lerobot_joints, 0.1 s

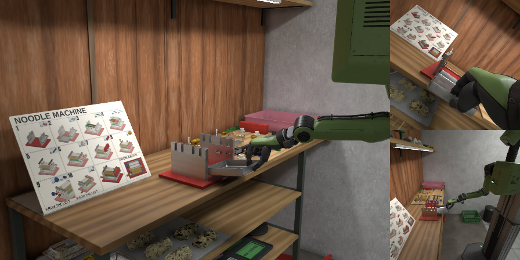R joints -23 27 109 -31 32, 426 -296 70, 34 -2 -94, 93 -13 34, 0, tips 15 39 124, 24 53 126, 6 53 125, -10 43 55. Torso joints 817. Base. Camera -26 864 469, 49 -84 -22, -86 -50 0
{"j1.pos": -22.5, "j2.pos": 27.0, "j3.pos": 109.4, "j4.pos": -31.4, "j5.pos": 31.7, "grip.pos": 0, "thumb_x.pos": 15.1, "thumb_y.pos": 38.7, "thumb_z.pos": 123.8, "index_x.pos": 23.7, "index_y.pos": 52.8, "index_z.pos": 125.7, "middle_x.pos": 6.0, "middle_y.pos": 53.4, "middle_z.pos": 125.0, "ring_x.pos": -9.8, "ring_y.pos": 43.1, "ring_z.pos": 55.3, "t1.pos": 816.7, "forward.pos": 0.0, "left.pos": 0.0, "turn_left.pos": 0.0}

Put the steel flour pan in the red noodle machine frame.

{"j1.pos": -22.1, "j2.pos": 26.7, "j3.pos": 108.6, "j4.pos": -30.2, "j5.pos": 31.2, "grip.pos": 0, "thumb_x.pos": 17.6, "thumb_y.pos": 51.7, "thumb_z.pos": 119.5, "index_x.pos": 21.7, "index_y.pos": 44.7, "index_z.pos": 122.5, "middle_x.pos": 5.5, "middle_y.pos": 45.5, "middle_z.pos": 120.5, "ring_x.pos": -9.8, "ring_y.pos": 43.2, "ring_z.pos": 55.2, "t1.pos": 816.7, "forward.pos": 0.0, "left.pos": 0.0, "turn_left.pos": 0.0}
